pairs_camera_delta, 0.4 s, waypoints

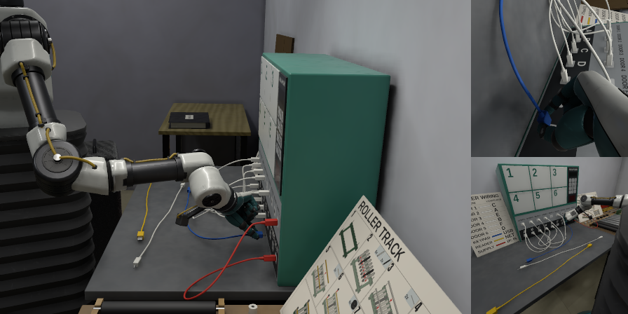R 47 191 1176, 64 73 24, -4 -28 96, 5, tips 15 34 124, 15 62 126, 7 45 62, -10 43 56, -22 42 51. Base. Camera 1386, 2 -96 -28

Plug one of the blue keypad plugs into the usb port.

position x=+4 y=-1 z=-3 rotation rx=+0.6 ry=-0.2 rz=+0.8 grip=-5 thumb thumb_x=+1 thumb_y=+9 thumb_z=-2 index index_x=+1 index_y=-9 index_z=-2 middle middle_x=+0 middle_y=+0 middle_z=+0 ring ring_x=+0 ring_y=+0 ring_z=-1 little little_x=+0 little_y=+0 little_z=+0 | base forward=+0 left=+0 turn_left=-0.1
